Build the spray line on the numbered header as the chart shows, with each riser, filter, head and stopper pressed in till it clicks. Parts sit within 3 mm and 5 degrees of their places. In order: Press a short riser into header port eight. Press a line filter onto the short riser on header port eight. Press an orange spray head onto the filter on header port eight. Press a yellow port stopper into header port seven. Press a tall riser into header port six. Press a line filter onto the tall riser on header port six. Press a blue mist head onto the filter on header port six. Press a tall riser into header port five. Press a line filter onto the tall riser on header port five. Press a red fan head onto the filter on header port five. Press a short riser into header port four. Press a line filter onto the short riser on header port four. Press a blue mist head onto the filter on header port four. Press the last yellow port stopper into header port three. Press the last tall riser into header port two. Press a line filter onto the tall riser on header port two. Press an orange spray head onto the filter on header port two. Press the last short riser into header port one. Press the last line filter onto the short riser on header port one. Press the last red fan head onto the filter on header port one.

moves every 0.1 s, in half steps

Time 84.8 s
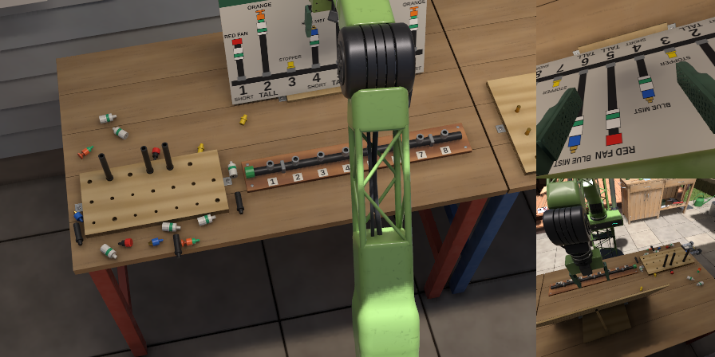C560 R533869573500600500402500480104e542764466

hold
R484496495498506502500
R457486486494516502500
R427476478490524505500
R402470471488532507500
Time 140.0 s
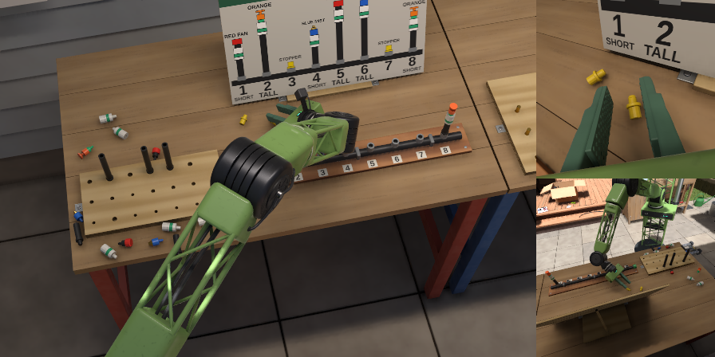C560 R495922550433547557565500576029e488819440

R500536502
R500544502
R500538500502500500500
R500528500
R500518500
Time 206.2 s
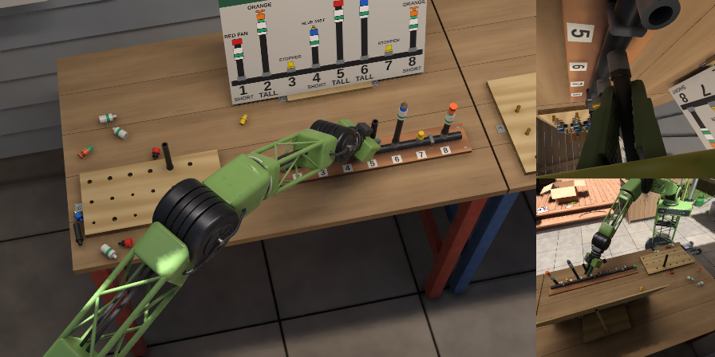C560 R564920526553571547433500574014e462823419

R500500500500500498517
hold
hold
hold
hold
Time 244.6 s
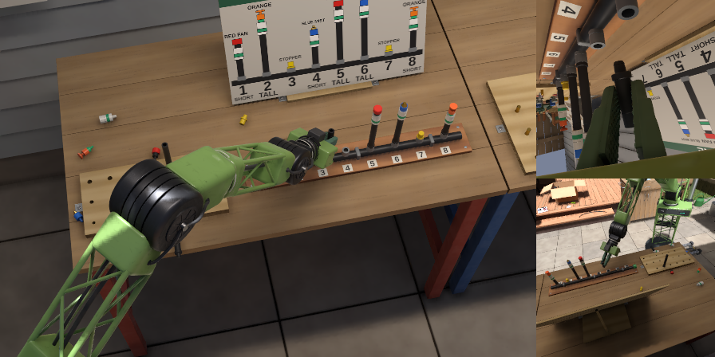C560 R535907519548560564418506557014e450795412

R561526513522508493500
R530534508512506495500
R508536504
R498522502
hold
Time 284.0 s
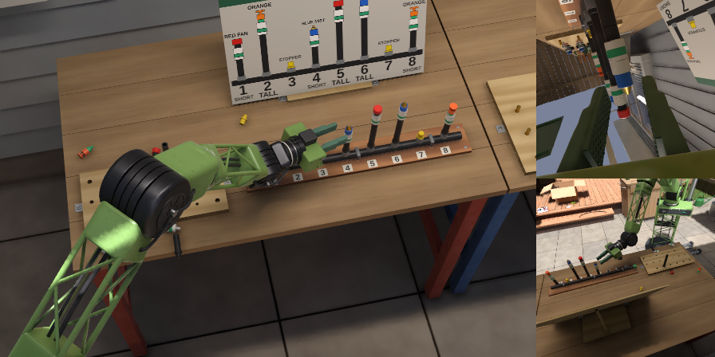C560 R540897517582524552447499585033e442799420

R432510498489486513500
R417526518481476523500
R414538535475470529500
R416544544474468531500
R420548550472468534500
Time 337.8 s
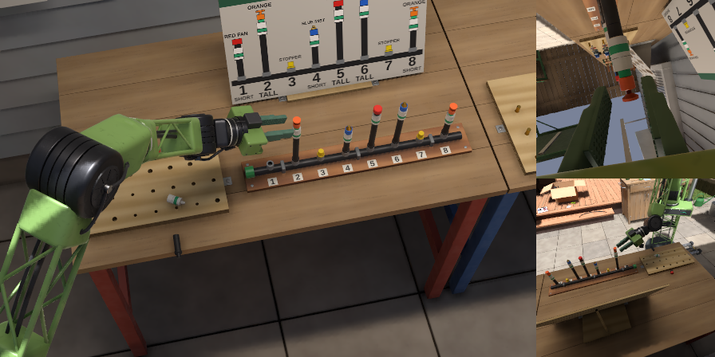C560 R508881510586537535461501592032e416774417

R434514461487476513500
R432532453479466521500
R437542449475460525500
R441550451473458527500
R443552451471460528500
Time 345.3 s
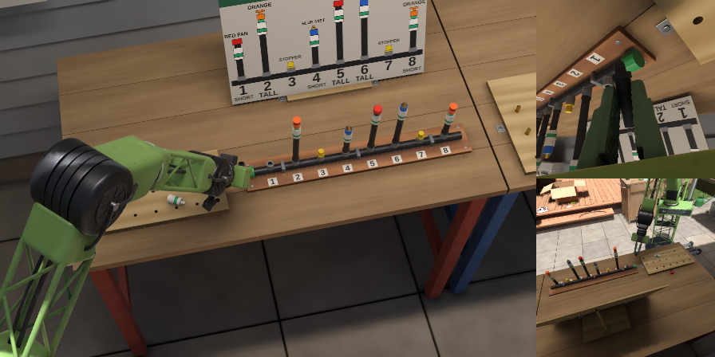C560 R481911498531580551407514534014e423769407

R569478561554514493500
R563484555552512493500
R550500543542510494500
R538516532532508496500
R519528517518504499500
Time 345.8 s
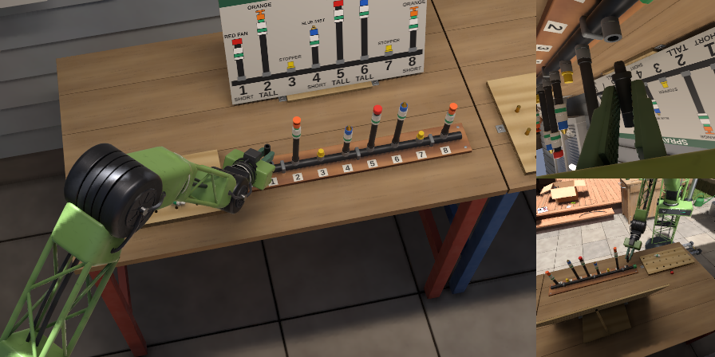C560 R496909511540552575412501547014e433780411

R506534506
R500522500
hold
hold
hold
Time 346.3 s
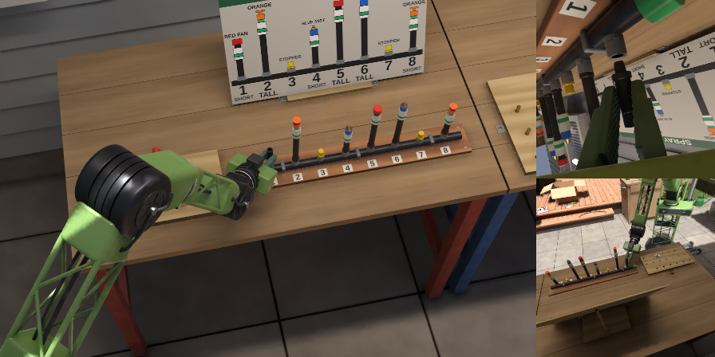C560 R497914512541550576412500547014e435784414

hold
R500502500
R500506500
R500510500
R500512500
R500512500
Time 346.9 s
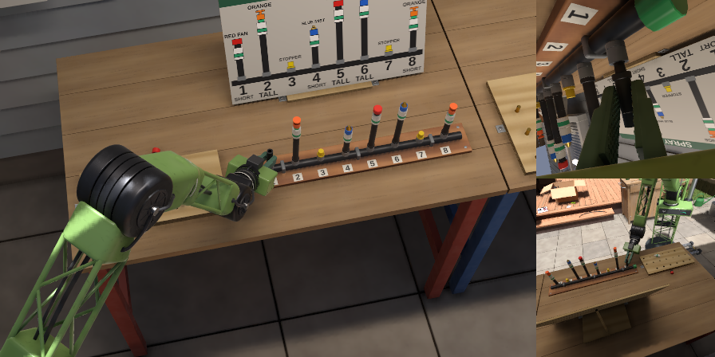C560 R497916512541550576412500547014e436786414

R500510500
R500510500
R500512500
R500512500
R500516500500500500500
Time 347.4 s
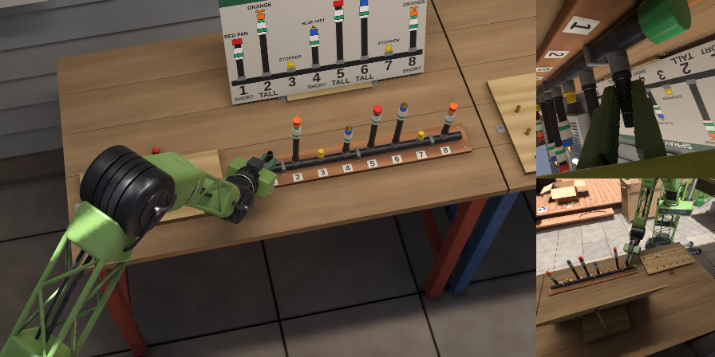C560 R497918512541550577412500547014e437787415

R500520500
R500502500500500500500
R500502500498500500500
hold
hold
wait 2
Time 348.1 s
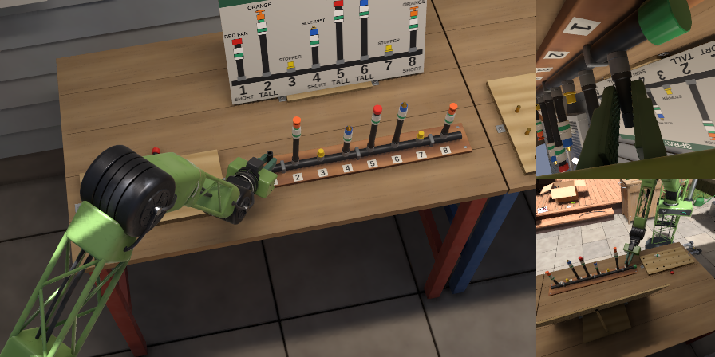C560 R497918512541549577412500547014e437788415

R500502500500500500517
hold
hold
hold
R500498498
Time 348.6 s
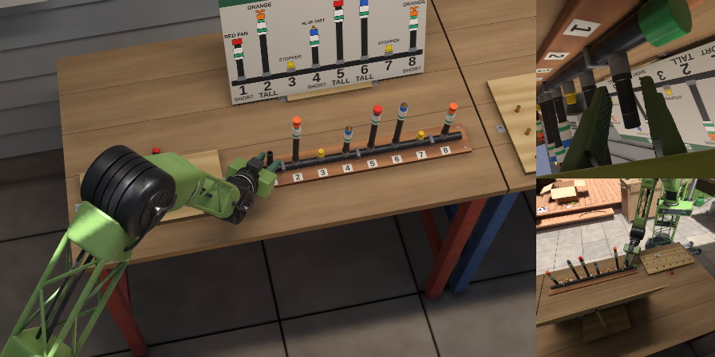C560 R497919512541549577412500547031e437788415

R493492486
R484480471498500500506
R474472459496498498500
R464476456492494496500
R454484460480486491500
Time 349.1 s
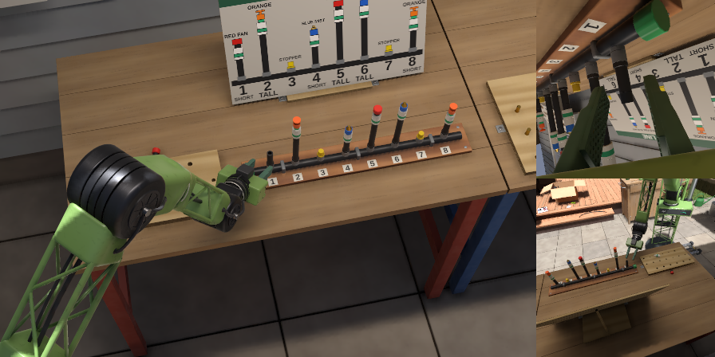C560 R490913503540552575410505544037e434780411

R442490467467476486500
R437496473461470484500
R439504477457468482500
R441508483457466482500
R441510487457464484500
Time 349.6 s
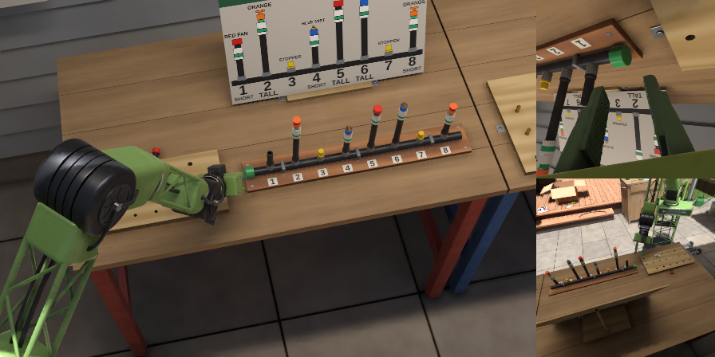C560 R473913496530573562405531509037e424769407

R445508485457464484500
R447508485459464484500
R447510487459464486500
R447510485459464488500
R447508487461462490500
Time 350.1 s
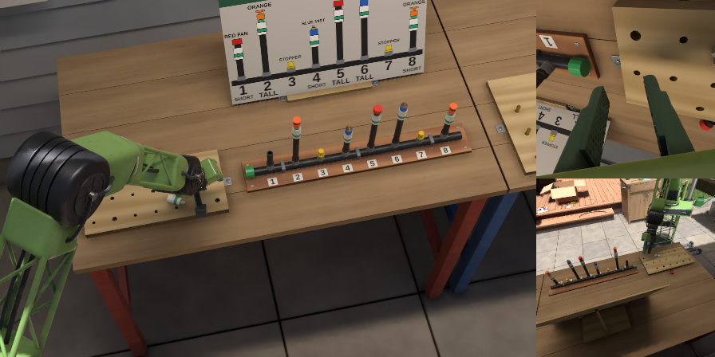C560 R459916492523589540416538463037e414765408

R451508487461462490500
R451510485462462492500
R453508484462462494500
R453510486460460494500
R455512486460460494500
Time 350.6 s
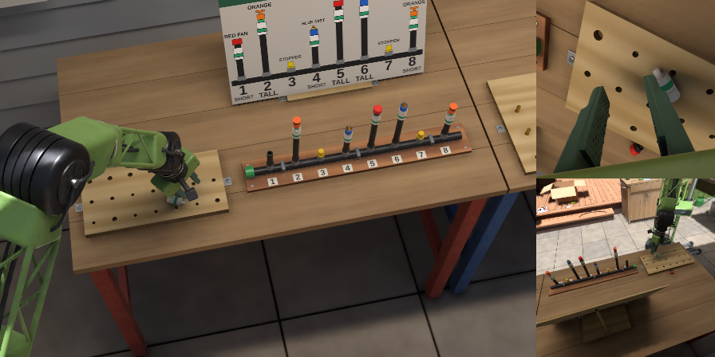C560 R447918488520597516437525426037e405765413

R459512486464462496500
R465510488468466498500
R472510491472472499500
R478510493478480499500
R486504495488488499500
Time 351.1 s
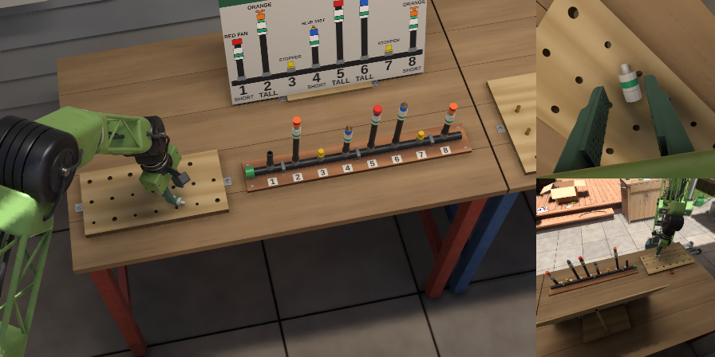C560 R437921485521598493464501407037e399770420

hold
hold
hold
R500504500500500500494
R500518500
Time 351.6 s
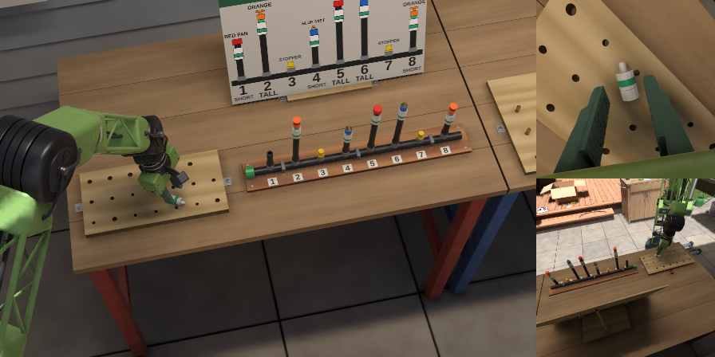C560 R437921485521597492465500406033e398770421

R502534502500498500500
R502542502
R500542500
R500530500
R500516500
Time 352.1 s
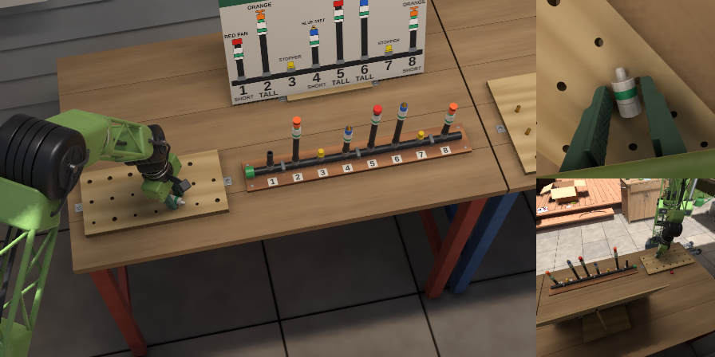C560 R437931485521597492466500406031e400776425

hold
hold
R500500500500500500469
hold
hold
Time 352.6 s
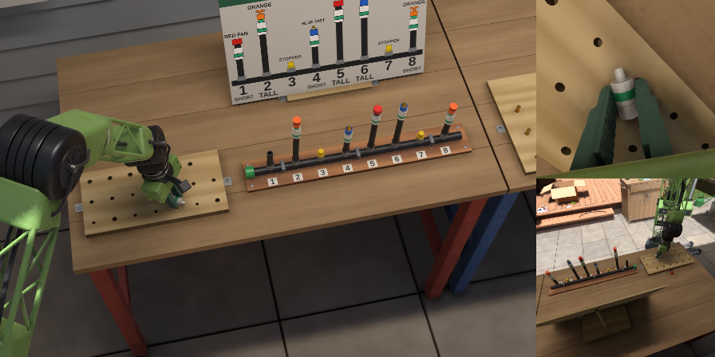C560 R437931485521597492466500406020e400776426

hold
hold
hold
R500498500
R500488500
R500474500
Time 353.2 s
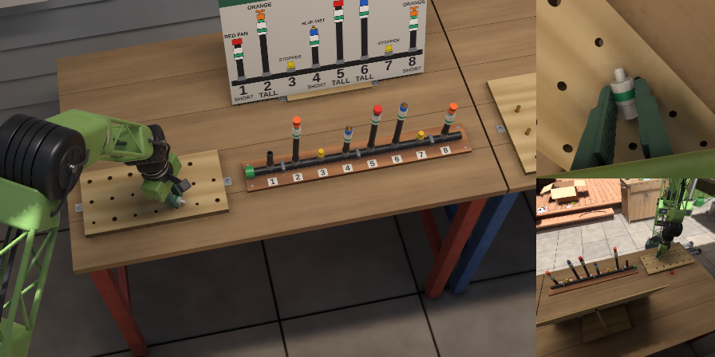C560 R437930485521597492466500406020e400776425

R500452500
R500440500
R500458500
R500488500
hold
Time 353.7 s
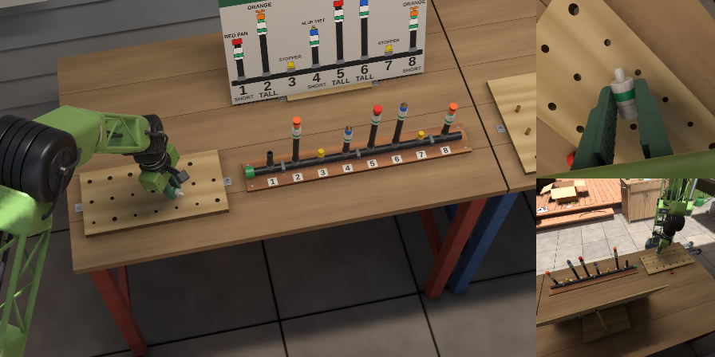C560 R437920485521597492466500406020e398770420

hold
hold
hold
R510496505510508499500
R523492515522518501500
R533488520532526502500
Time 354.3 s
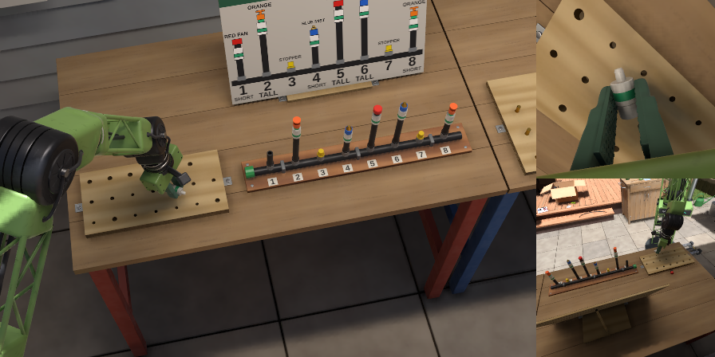C560 R440919486521598499459507409020e400768418

R539486526540532502500
R545482528544534504500
R548480530546534506500
R552478531546536506500
R552478529546536508500
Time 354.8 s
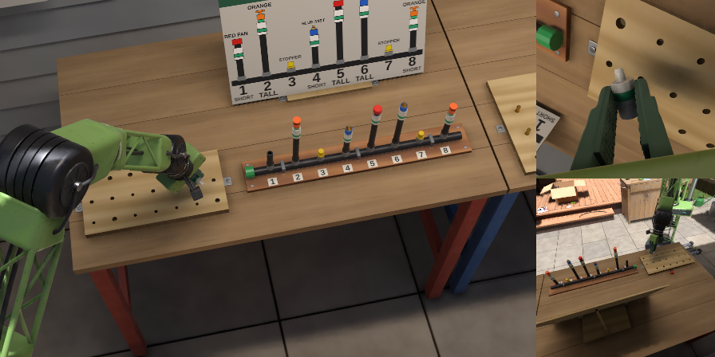C560 R452915494522593531432537436020e408764411

R552476529547534510500
R554474529547532510500
R555474527547532512500
R557472527547530516500
R557472527547530516500
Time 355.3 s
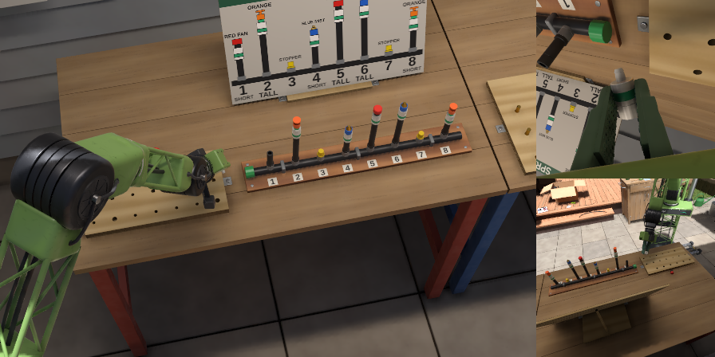C560 R467907502527575560414546480020e417765407

R557472527549528517500
R559472525549528517500
R561470523547528518500
R559472523547526518500
R559474521549526519500
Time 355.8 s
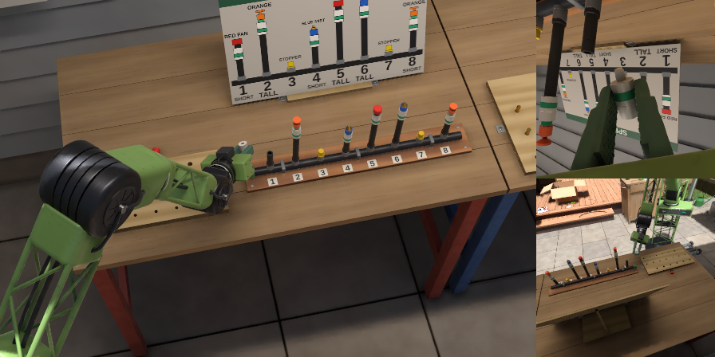C560 R483899509535549580407530522020e427771407

R559478519549524519500
R555484515545522518500
R547498512539520514500
R533514510529516511500
R518528507516508505500
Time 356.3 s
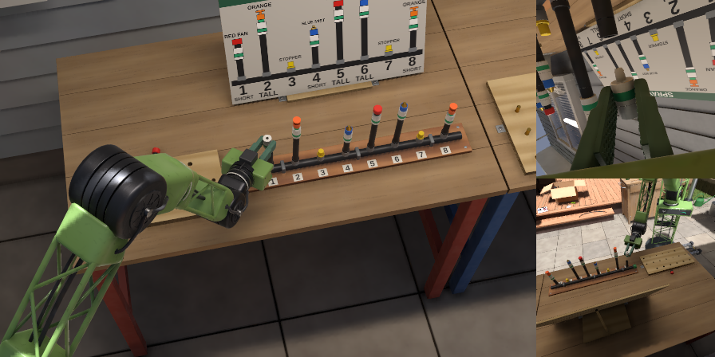C560 R497897513546524586411502547020e435782412

R506534502506502502500
R500522500
hold
hold
R500500500
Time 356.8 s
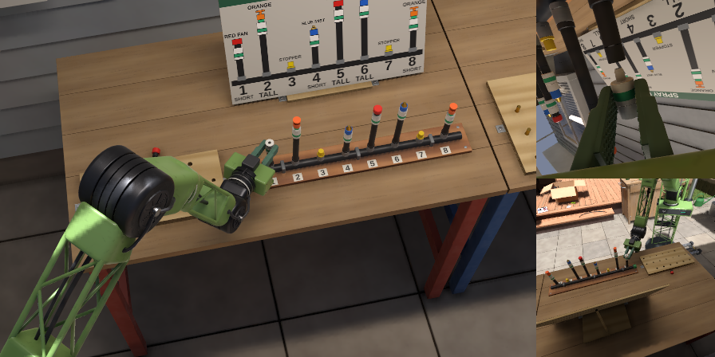C560 R498902513546522586412500547020e437786414

R500502500
R500504500
R500506502498500500500
R500508502
R500510500
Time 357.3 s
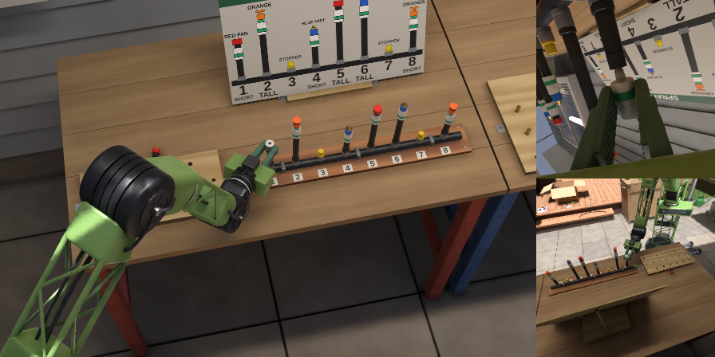C560 R498903513546523586412500547020e437787415

R500512500
R500512500
R500510500
R500512500
R500512500
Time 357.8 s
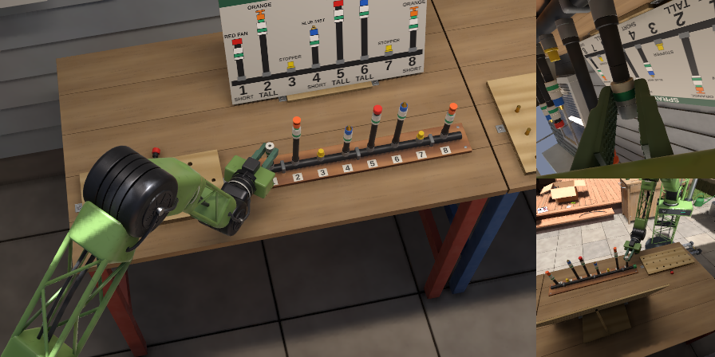C560 R498906513546522586412500547020e438789416

R500516500
R500520500
R500526500
R500502500500500500500
R500502500498500500500
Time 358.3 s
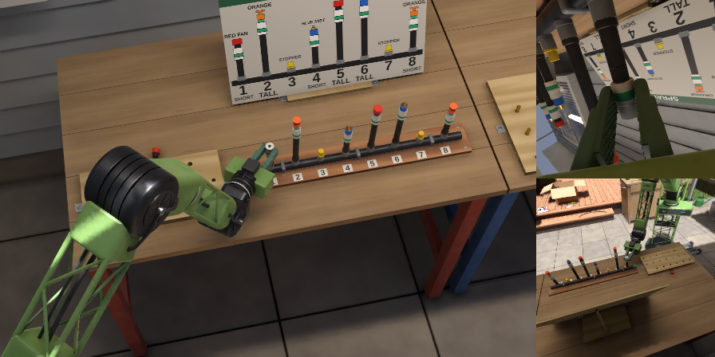C560 R498906513546521586412500547020e438790416

hold
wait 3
R502502500498500500517
hold
R500502498
hold
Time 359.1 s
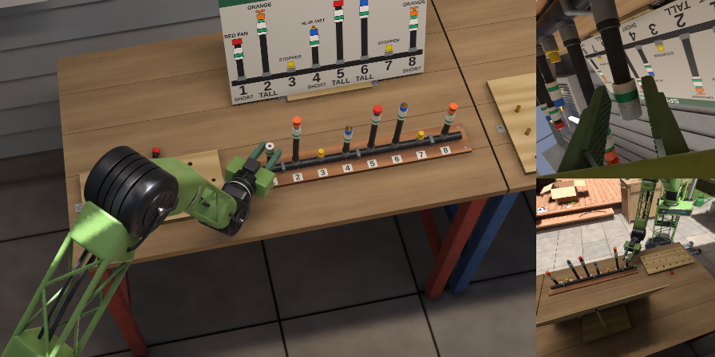C560 R498906513546522586412500547037e438789416

R498498496
R489496479
R476490461
R466488454494500502500
R454496460486498505500
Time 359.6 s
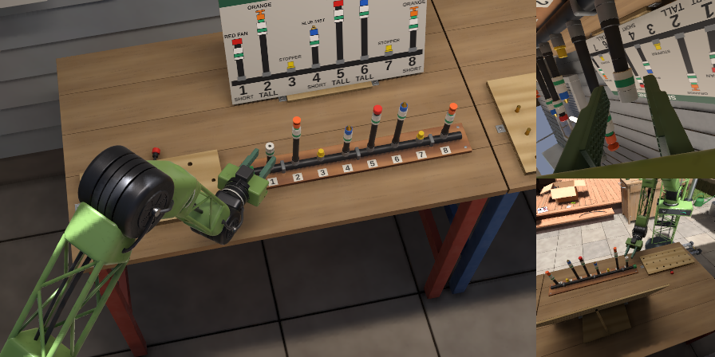C560 R493905506546524585412501547037e436784413

R433508481470494510500
R418520504455492514500
R415524520449492515500
R421528528449490515500
R423530530451490517500
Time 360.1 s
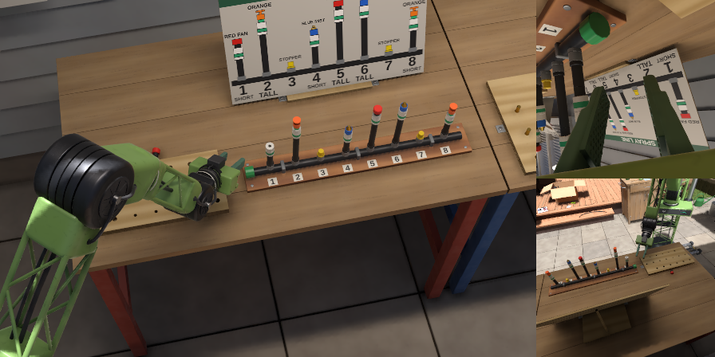C560 R472910507536559572408508539037e420772412

R425528528453492516500
R425528528453492514500
R425526528451490515500
R425524526451490515500
R425524524453490514500
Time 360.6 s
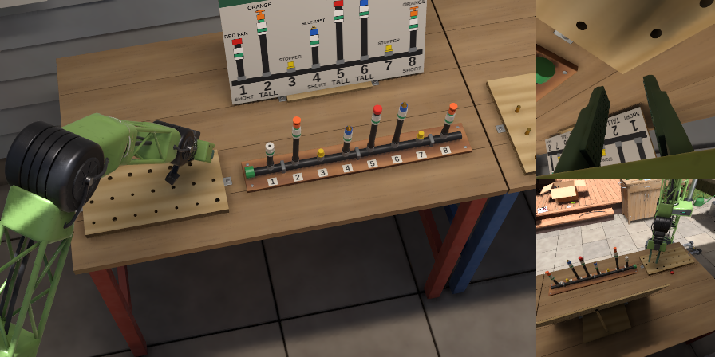C560 R452917515520589540404510527037e408773420

R421524524453490516500
R421524522451490517500
R421524522451490517500
R423522520455490514500
R429520518457490514500
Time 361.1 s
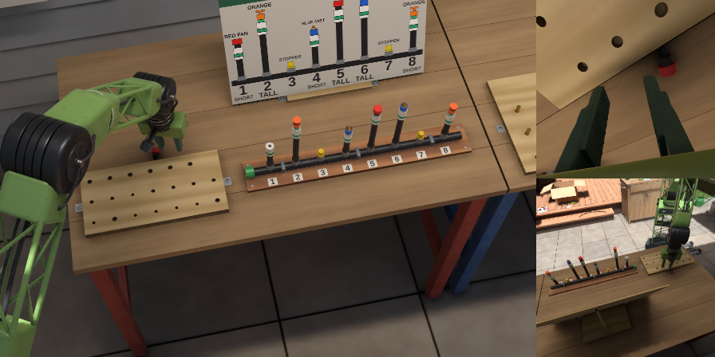C560 R430923521504600498401505514037e398788435

R443518513465492512500
R458514510472494509500
R476506503484498505500
R492506502
hold
